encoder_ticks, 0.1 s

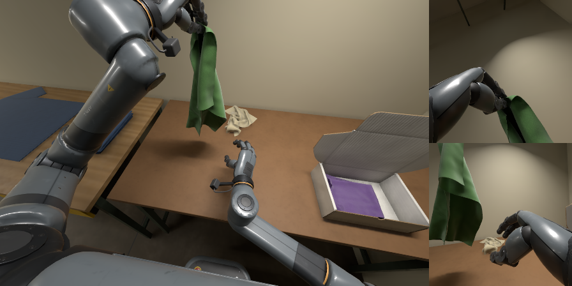R joints 6 29 -60 115 -63 -64 127, 493 -1 166, 74 42 -52, 67 -51 54, 45, tips 17 16 124, 26 77 125, 6 78 125, -15 78 121. L joints 40 49 -14 134 24 -61 44, 580 115 534, 75 -31 -58, -54 21 -81, 0, tips 16 -38 124, 24 -51 125, 6 -51 125, -13 -47 121. Torso joints 713. Base. Head 9 49. Camera 128 12 625, 65 10 -75, 15 -99 0
2119,2380,1369,3360,1327,1324,3488,45,17,16,124,26,77,125,6,78,125,-15,78,121,2506,2607,1893,3569,2321,1358,2548,0,16,-38,124,24,-51,125,6,-51,125,-13,-47,121,713,0,0,2048,2146,2603

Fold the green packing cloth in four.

2116,2307,1363,3326,1306,1294,3543,45,17,16,124,26,77,125,6,78,125,-15,78,121,2504,2606,1893,3570,2320,1360,2548,0,19,-60,116,23,-38,119,6,-45,121,-12,-48,121,714,0,0,2048,2147,2603
